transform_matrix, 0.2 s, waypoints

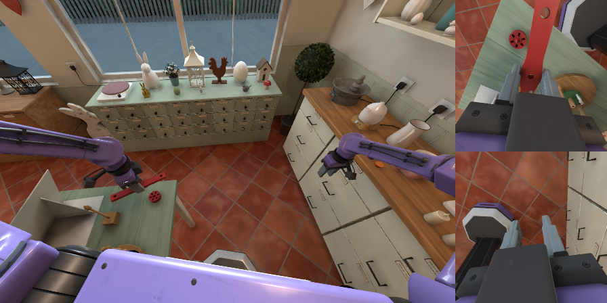R 547 -398 908, 0 0 -100, 25 -97 0, 36. L 339 381 996, 0 0 -100, -79 -61 0, 34. Base. Camera 123 9 1530, 62 8 -78, 13 -99 0
right matrix: 0.969 0.247 0.002 0.547 0.247 -0.969 -0.002 -0.398 0.001 0.003 -1.000 0.908; gripper: 0.036
left matrix: 0.613 -0.790 0.003 0.339 -0.790 -0.613 0.004 0.381 -0.001 -0.005 -1.000 0.996; gripper: 0.034
base: 0.000 0.000 0.000

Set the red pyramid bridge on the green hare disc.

right matrix: 0.969 0.246 0.000 0.548 0.246 -0.969 -0.004 -0.398 -0.001 0.004 -1.000 0.908
left matrix: 0.613 -0.790 0.003 0.340 -0.790 -0.613 0.004 0.382 -0.001 -0.005 -1.000 0.995; gripper: 0.024
base: 0.000 0.000 0.050
